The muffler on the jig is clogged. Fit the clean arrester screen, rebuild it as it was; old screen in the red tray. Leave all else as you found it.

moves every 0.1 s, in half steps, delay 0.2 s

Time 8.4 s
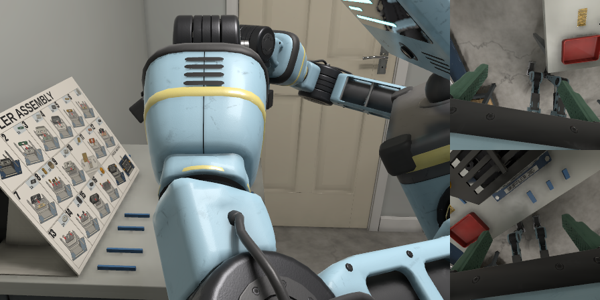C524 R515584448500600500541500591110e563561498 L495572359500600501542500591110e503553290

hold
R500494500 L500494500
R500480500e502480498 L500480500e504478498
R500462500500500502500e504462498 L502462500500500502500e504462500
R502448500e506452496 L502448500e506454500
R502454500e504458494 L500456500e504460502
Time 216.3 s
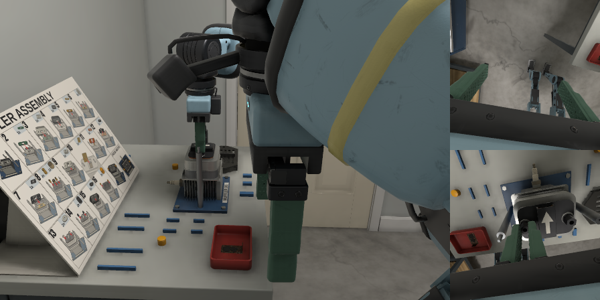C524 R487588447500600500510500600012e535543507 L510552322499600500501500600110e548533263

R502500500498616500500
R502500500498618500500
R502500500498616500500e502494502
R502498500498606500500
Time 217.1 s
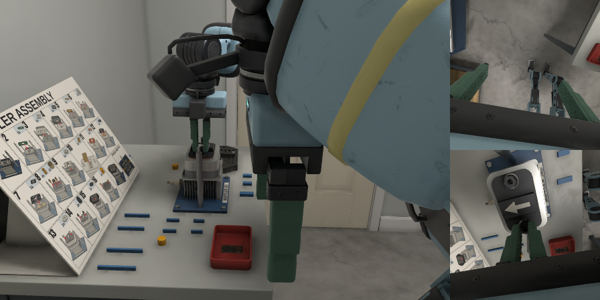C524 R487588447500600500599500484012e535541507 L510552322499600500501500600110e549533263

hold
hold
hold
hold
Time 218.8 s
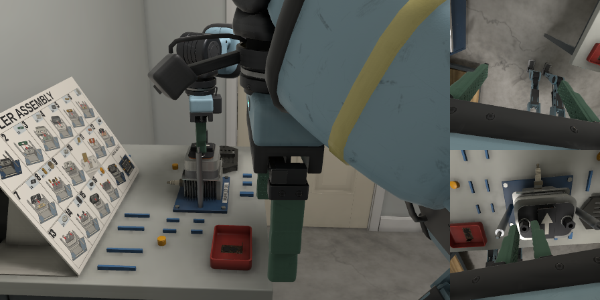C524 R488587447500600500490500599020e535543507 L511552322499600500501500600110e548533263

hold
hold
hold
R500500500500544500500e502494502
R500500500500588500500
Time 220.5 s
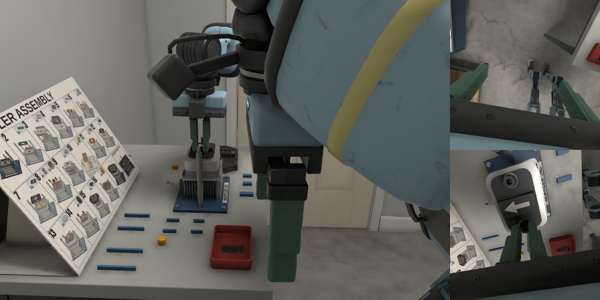C524 R487588447500600500599500489013e535542507 L510552322499600500501500600110e548533263

hold
hold
R502498500
R502500500500502500515
R502500500500502500507
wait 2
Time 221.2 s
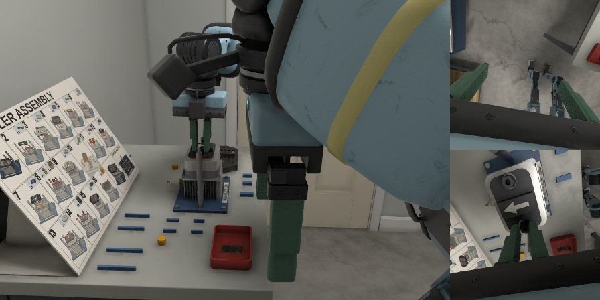C524 R487588447500600500599500488023e535542507 L510552322499600500501500600110e548533263

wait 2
R500490500
R500478504500496500500
R507468528500480500500
R513464555500462500503
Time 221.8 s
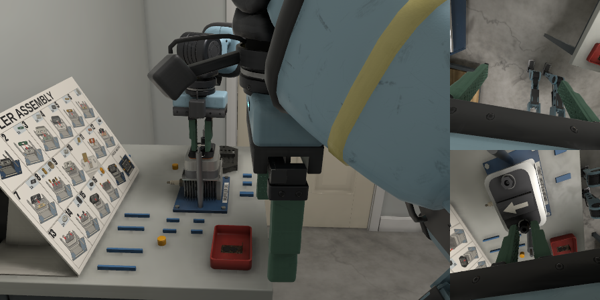C524 R488587447500600500599500488020e535541507 L510552322499600500501500600110e548533263

R520468583500446500500e548488548
R524476599500436500500e561492555
R525490607502432500500
R525502607502430500500
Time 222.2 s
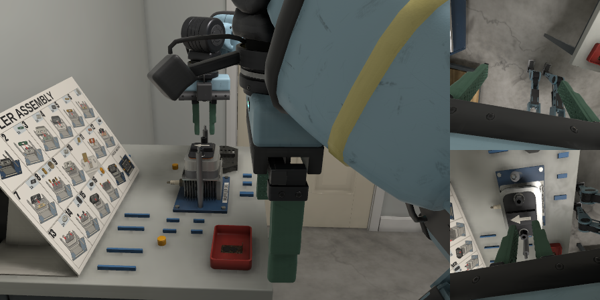C524 R490580458500600500599500513023e542539514 L510552322499600500501500600110e548533263

R525516605502430500500
R525528603502430500500
R522548597502428500500
R518566585500428498500
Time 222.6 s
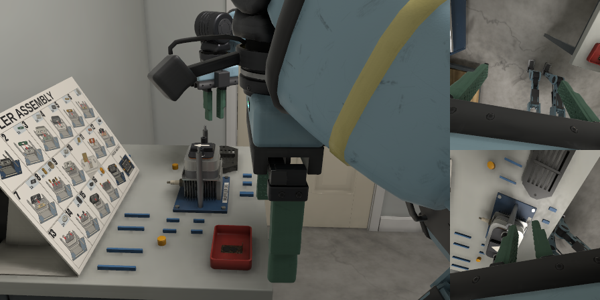C524 R495580480499600500580500560023e556541525 L510552322499600500501500600110e549532263

R513584565502430498500
R510592548502432500500
R507588528502440502500
R503572514500452502500e510512504
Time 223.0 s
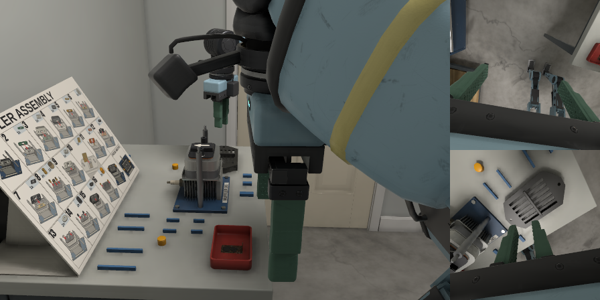C524 R498593499500600500539500592023e568547532 L511552322499600500501500600110e549532263

R500546504500472500500e504504502
R500522500
R500508498
hold
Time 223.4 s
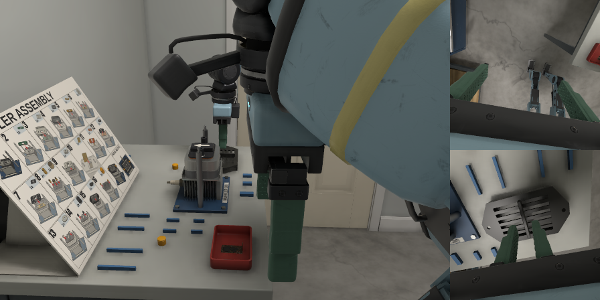C524 R499609503500600500505500600023e571550533 L511552322499600500501500600110e549532263

hold
R500516500
R498530500
R498528500
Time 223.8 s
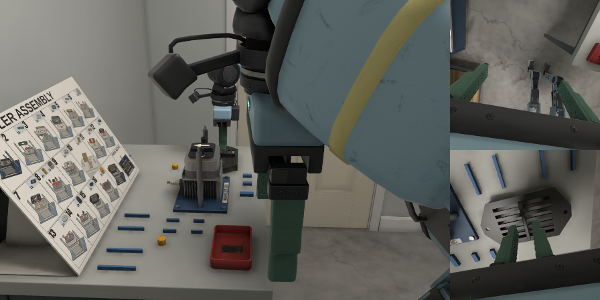C524 R499610502500600500505500600023e571550533 L511552322499600500501500600110e549533263

R500516500
R500508500
hold
R500500500500498500500
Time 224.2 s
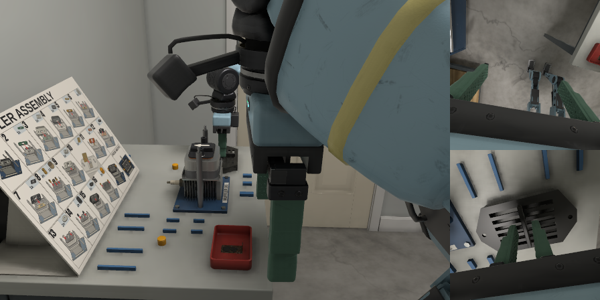C524 R499615502500600500505500600023e570551533 L510552322499600500501500600110e548533263

R500500500500498500477
hold
hold
hold
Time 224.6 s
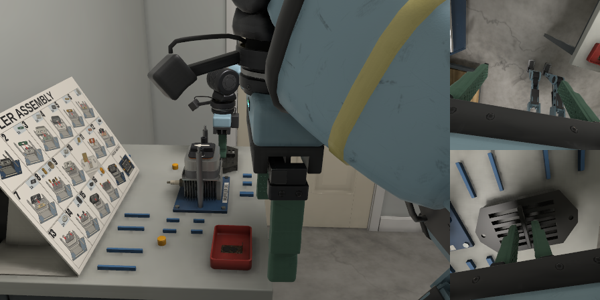C524 R499615502500600500504500600021e570552533 L511552322499600500501500600110e548533263

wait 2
R500492500
R500480500
R500458500
R500438500
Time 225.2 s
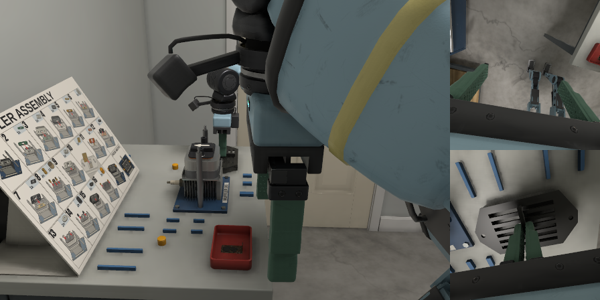C524 R499615502500600500504500600005e570551533 L510552322499600500501500600110e548533263

R500414500
R502398498
R502390498e494470498
R500394494e488468495
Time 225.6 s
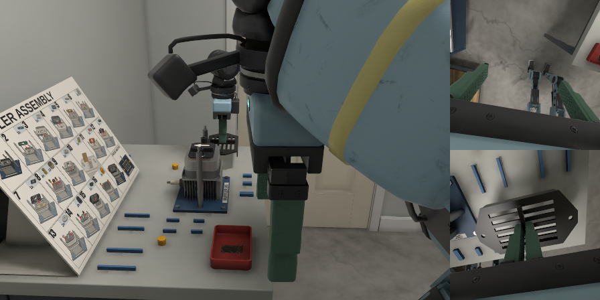C524 R499602502500600500504500600005e571549533 L510552322499600500501500600110e548533263

R493406474
R486420449
R479446423
R474466405
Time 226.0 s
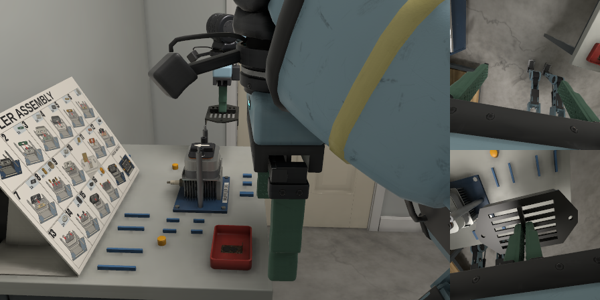C524 R499579500500600500504500600005e568543532 L511552322499600500501500600110e548532263

R471484397e438482463
R471496395
R471508395
R473518399
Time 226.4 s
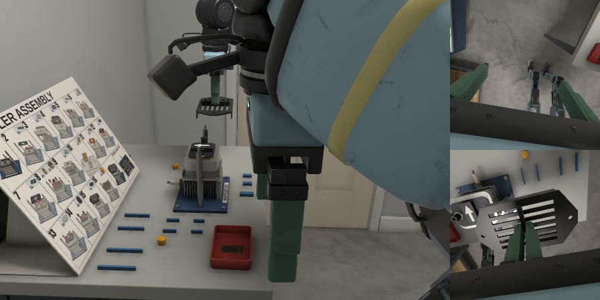C524 R494571481500600501504499600005e554539524 L510552322499600500501500600110e548533263

R476528413
R481534435
R490528464e483502483
R497518488
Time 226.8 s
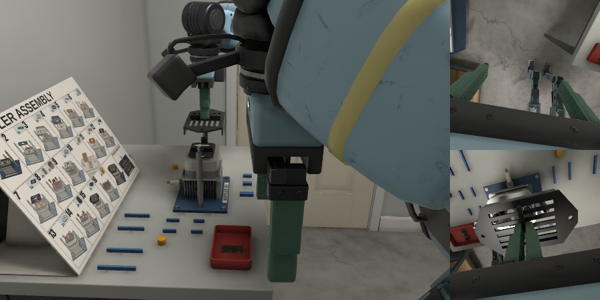C524 R489574460500600501504499600005e541538513 L510552322499600500501500600110e548533263

hold
hold
hold
hold
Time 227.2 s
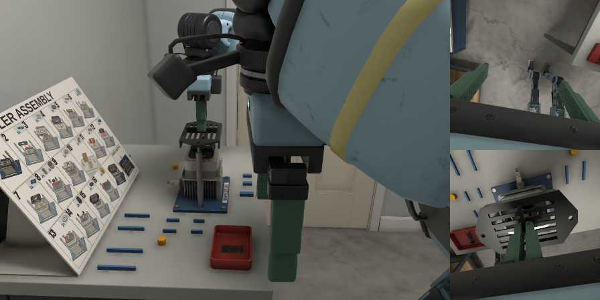C524 R488579456500600500504500600005e539539511 L511552322499600500501500600110e549532263

hold
R502504500
R502508500
R500512500
R500516500
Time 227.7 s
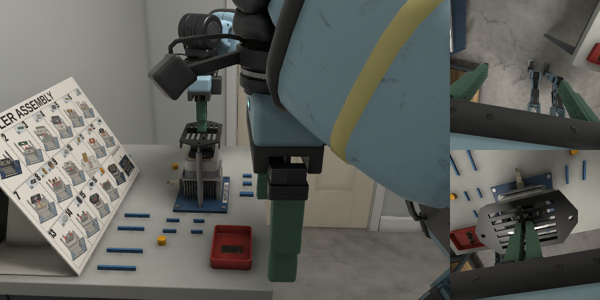C524 R488579455500600500504500600005e539539511 L511552322499600500501500600110e549532263

R500518500
R500516500
hold
R500502500
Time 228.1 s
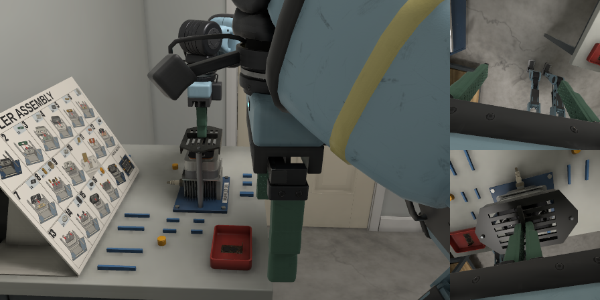C524 R488583455500600500504500600005e539540512 L510552322499600500501500600110e549532263

hold
hold
R500502500500500500517
hold
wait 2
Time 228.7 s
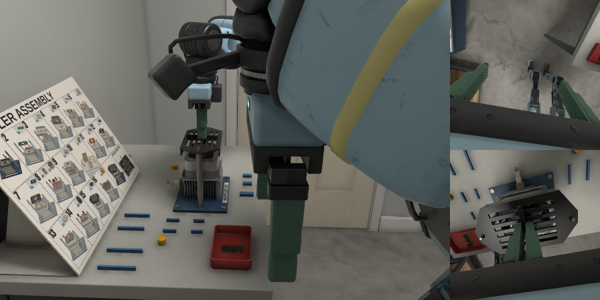C524 R488583455500600500504500600006e539541512 L511552322499600500501500600110e549532263

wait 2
R500490500
R498478502
R494462510
R489454523500500500508
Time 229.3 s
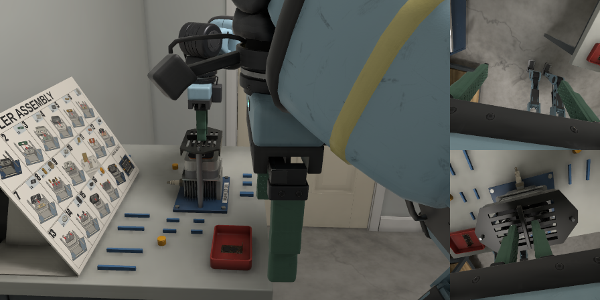C524 R488583455500600500504500600022e539541512 L510552322499600500501500600110e549532263

R474466547
R459488570
R454514582
R454532584
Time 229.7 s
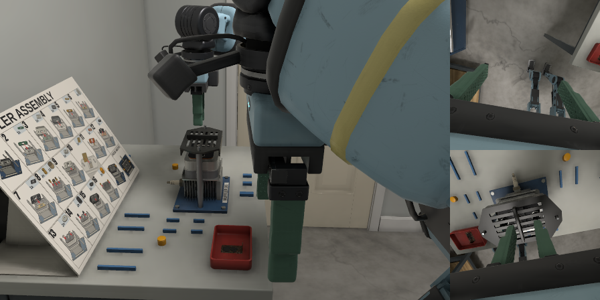C524 R485575461500600500504500600030e540538512 L511552322499600500501500600110e549532263

R454548580e502514506
R457556574e504516506
R461566568e500524502
R467572560e498526500
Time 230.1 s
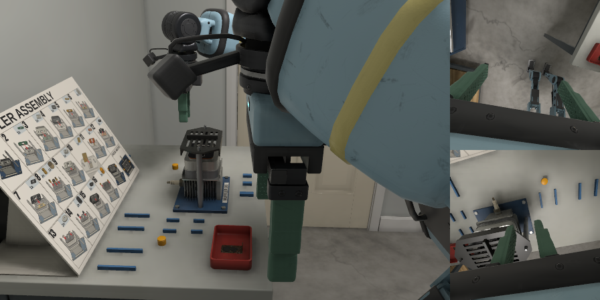C524 R474581478500600500504500600030e541541514 L510552322499600500501500600110e549532263

R474588543
R483594527
R491588512
R496578504
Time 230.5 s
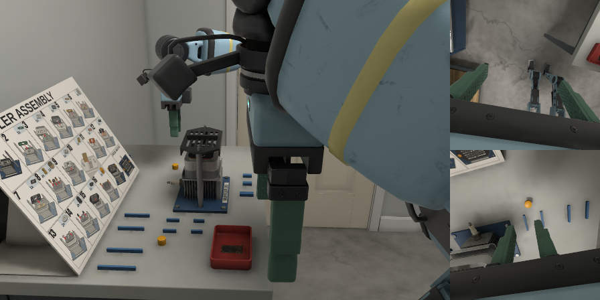C524 R467597490500600500504500600030e541547514 L511552322499600500501500600110e548533263

R500552500
R500526500
R500508500
hold
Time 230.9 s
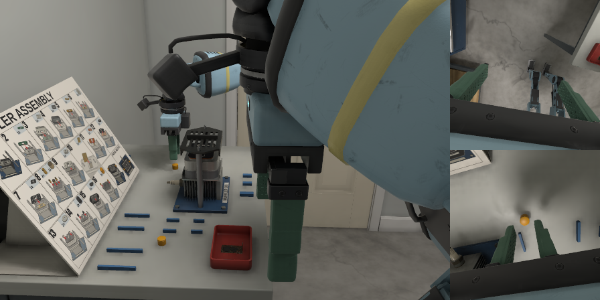C524 R466613492500600500504500600030e540554513 L510552322499600500501500600110e548533263

hold
R500518498
R500534498
R500532498
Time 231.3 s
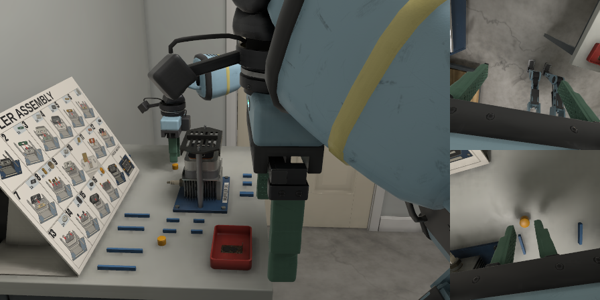C524 R466614492500600500504500600030e540554513 L511552322499600500501500600110e548533263

R500520500
hold
hold
R500500500500502500470
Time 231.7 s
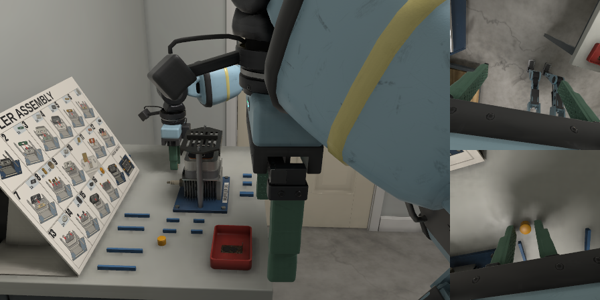C524 R466619492500600500504500600030e540557513 L510552322499600500501500600110e548533263

Re500492500
R500500500500500500500
hold
hold
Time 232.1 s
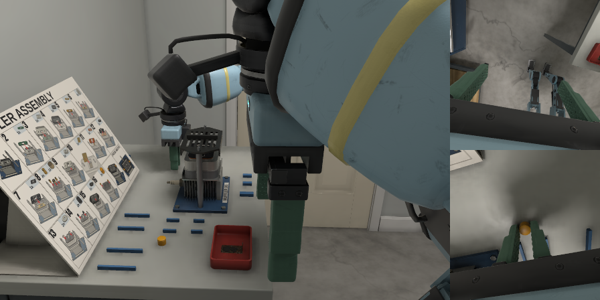C524 R466620492500600500505500600016e540556513 L511552322499600500501500600110e548533263

hold
R500492500
R500480500
R500456500
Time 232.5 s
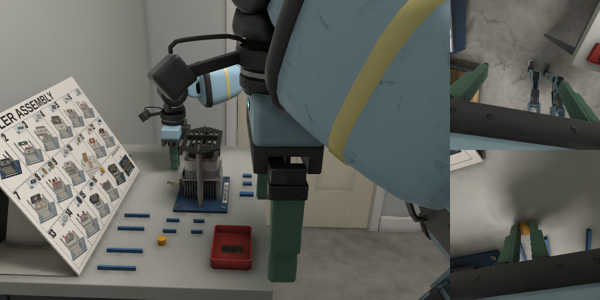C524 R466620492500600500505500600016e540556513 L511552322499600500501500600110e548533263

R502434500
R504414496
R510404492
R519402483e508458508
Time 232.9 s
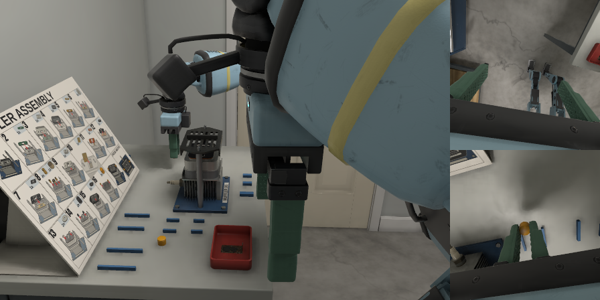C524 R466609492500600500505500600016e541553513 L510552322499600500501500600110e548533263

R531408475e513458511
R542420464
R554430454
R562442445
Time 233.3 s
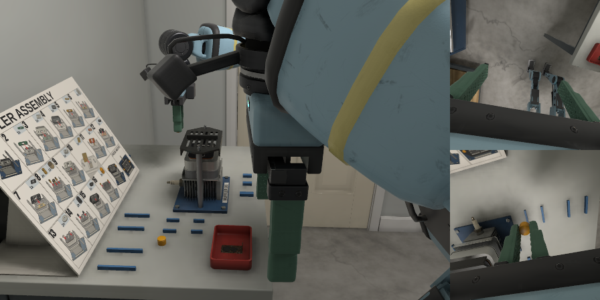C524 R471589487499600500505500600016e543544515 L510552322500600500501500600110e549533263

R565460443
R556480451
R542496462
R523508479
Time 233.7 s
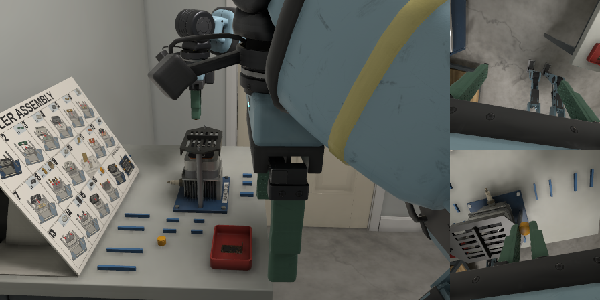C524 R484577476499600501505499600016e547540519 L511552322499600500501500600110e548533263

R508512492
hold
hold
R500500500
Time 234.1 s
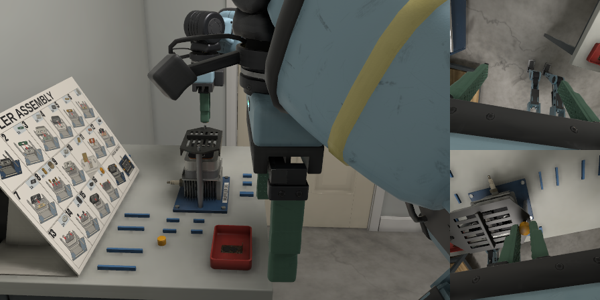C524 R489579473500600500505500600016e548541520 L511552322499600500501500600110e548533263

hold
R500502500
R500506500
R500512502
R500516502
R500518500
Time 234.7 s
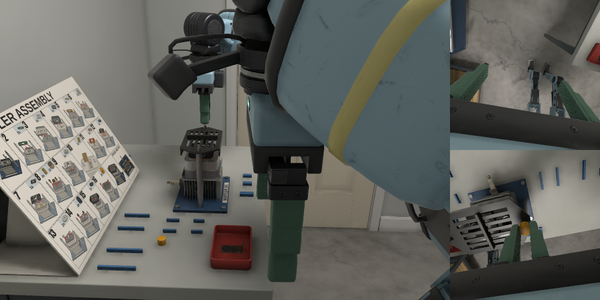C524 R489580473500600500505500600016e548541520 L511552322499600500501500600110e548533263

R500518500
R498516500e500498500
R498514500
R498518500
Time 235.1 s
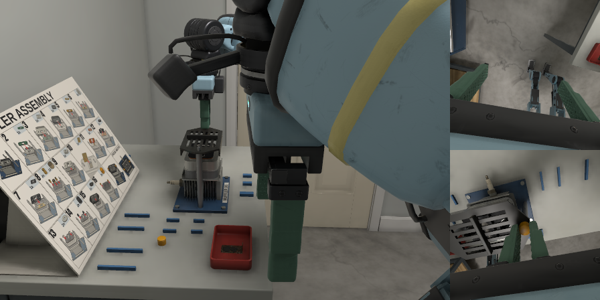C524 R489583473500600500505500600016e548543520 L511552322499600500501500600110e548533263

hold
hold
R500508500
R500498500
R500496500
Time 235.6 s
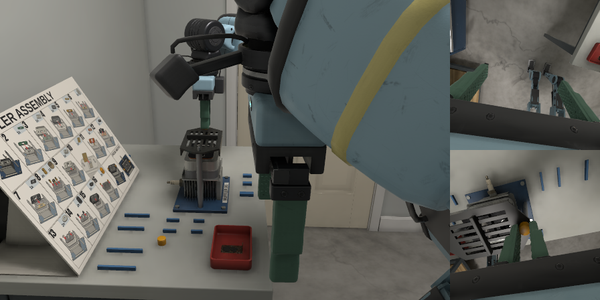C524 R489583473499600500505500600016e548542520 L511552322499600500501500600110e548533264

hold
hold
hold
R498498500
R498500500498500500515
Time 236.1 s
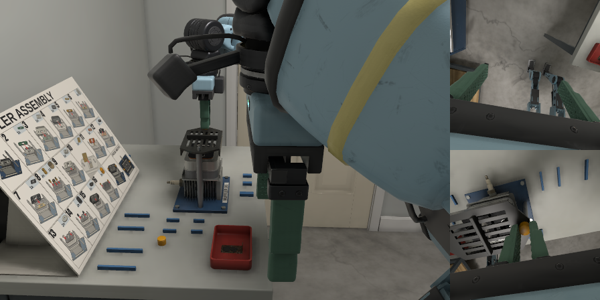C524 R489583473500600500505500600016e548542520 L510552322499600500501500600110e548533263

hold
R500500500500500500500
hold
hold
hold
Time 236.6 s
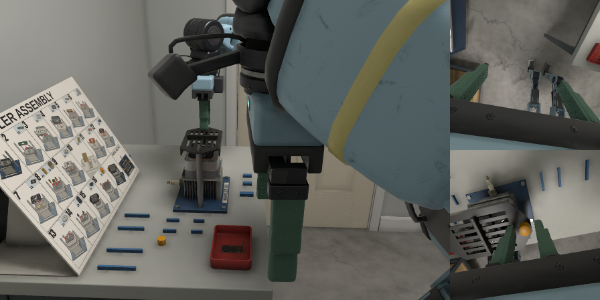C524 R488583473500600500505500600031e548542520 L510552322499600500501500600110e548533264

R500490500
R500476498
R495462486
R490456466
R481464439
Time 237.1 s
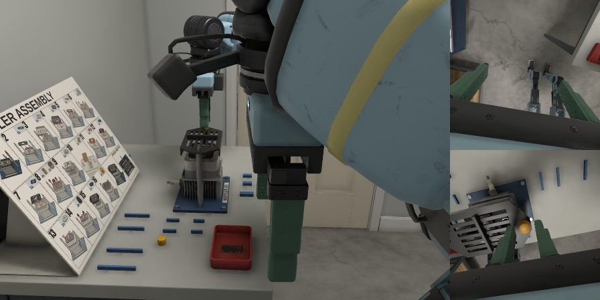C524 R489580473500600500505500600031e548541520 L510552322499600500501500600110e548533264

R474480415
R472500403e443488438
R470512401e447492436
R470520403e449498432
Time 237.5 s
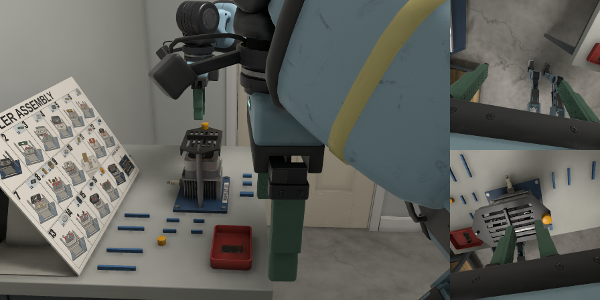C524 R485573461500600500505500600031e540538512 L511552322499600500501500600110e548533264

R472528403e453506432
R472534405e457508430
R472538409
R472540411
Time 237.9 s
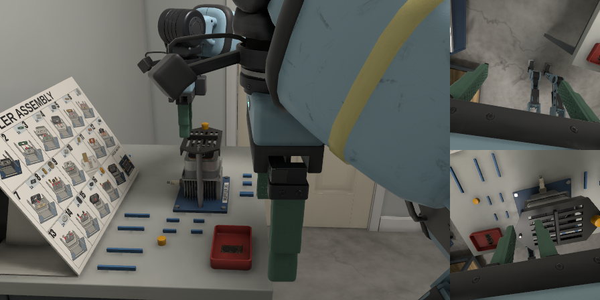C524 R479577440500600500505500600031e529537497 L511552322499600500501500600110e548533263

R472548413
R474554417
R477564423
R481576441e485532445
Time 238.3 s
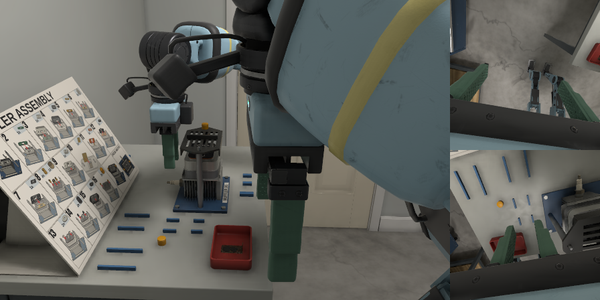C524 R474586420500600500505500600031e521540481 L511552322499600500501500600110e548533263

R486584459e490536458
R493586480e497540482
R498578496
R500552502
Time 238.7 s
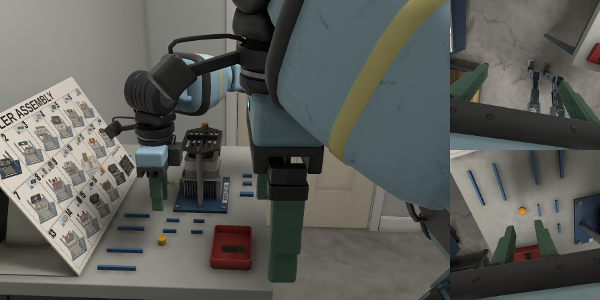C524 R470602407500600500505500600031e517548468 L511552322499600500501500600110e548533263

R500526500
R500508500
hold
hold
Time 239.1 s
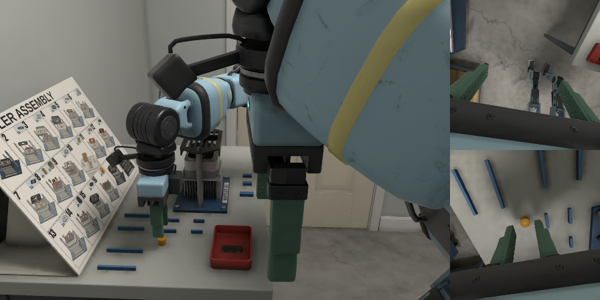C524 R470613406500600500505500600031e517554467 L510552322499600500501500600110e548533263

R500518500
R500534500
R502534500
R500518500
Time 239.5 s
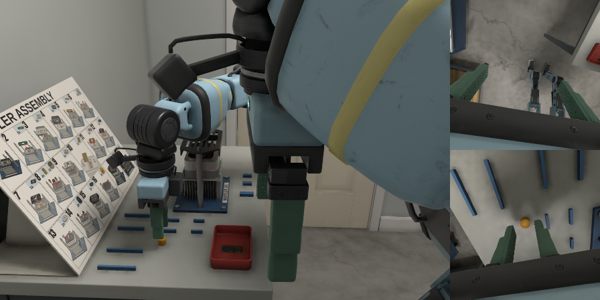C524 R470615406500600500505500600031e518555467 L511552322499600500501500600110e548533263

R500508500
hold
hold
R500500500500500500470
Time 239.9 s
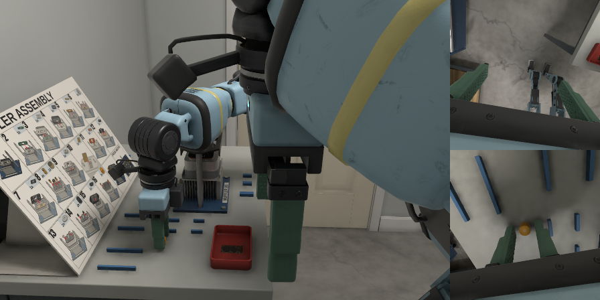C524 R470620406500600500505500600031e518557467 L511552322499600500501500600110e548533263

hold
hold
hold
hold
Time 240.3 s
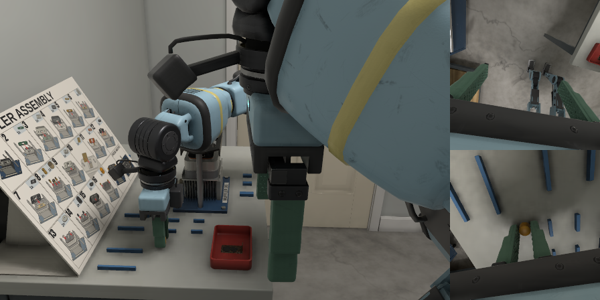C524 R470620406500600500505500600016e518557467 L511552322499600500501500600110e548533263

hold
R500492500
R500480500
R502458504
R504438508
R511418518e503454526
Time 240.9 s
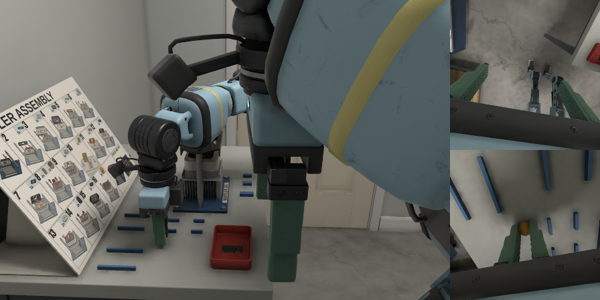C524 R470618406500600500505500600016e518556467 L510552322499600500501500600110e548533263

R517406529e506446536
R526406543e512450549
R530416553500498498500e517460555
R535420562e523464565
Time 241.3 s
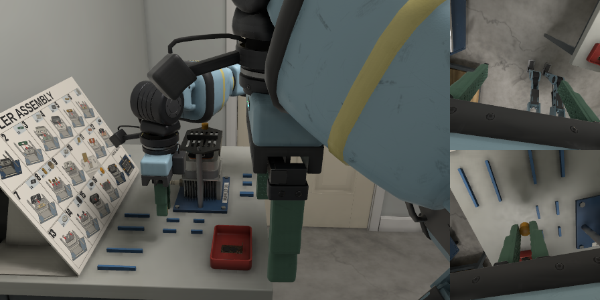C524 R472601410499600500505500600016e518547472 L510552322499600500501500600110e548533263

R539430568e527468567
R541438574
R543448576
R539472566
